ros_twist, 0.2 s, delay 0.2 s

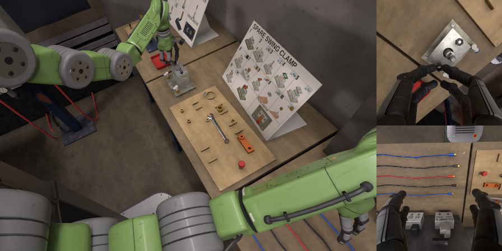R 561 -319 270, 0 0 -100, 0 100 0, 126, tips 18 -74 147, 18 74 147, -18 74 147, -18 -74 147. L 534 518 113, 0 0 -100, -77 -64 0, 10, tips 19 13 146, 18 -13 146, -18 -10 145, -18 10 145. Base. Camera 299 -316 817, 15 53 -83, 88 -46 -14

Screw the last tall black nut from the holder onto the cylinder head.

right_twist: {linear: {x: 0.000, y: 0.000, z: 0.000}, angular: {x: 0.00, y: 0.00, z: 0.00}}
right_gripper: {position: 0.126}
right_thumb: {thumb_x: 0.000, thumb_y: 0.000, thumb_z: 0.000}
right_index: {index_x: 0.000, index_y: 0.000, index_z: 0.000}
right_middle: {middle_x: 0.000, middle_y: 0.000, middle_z: 0.000}
right_ring: {ring_x: 0.000, ring_y: 0.000, ring_z: 0.000}
left_twist: {linear: {x: 0.004, y: -0.002, z: -0.024}, angular: {x: 0.00, y: 0.00, z: 0.00}}
left_gripper: {position: 0.000}
left_thumb: {thumb_x: 0.000, thumb_y: 0.000, thumb_z: 0.000}
left_index: {index_x: 0.000, index_y: 0.000, index_z: 0.000}
left_middle: {middle_x: 0.000, middle_y: 0.000, middle_z: 0.000}
left_ring: {ring_x: 0.000, ring_y: 0.000, ring_z: 0.000}
cmd_vel: {linear: {x: 0.000, y: 0.000}, angular: {z: 0.00}}
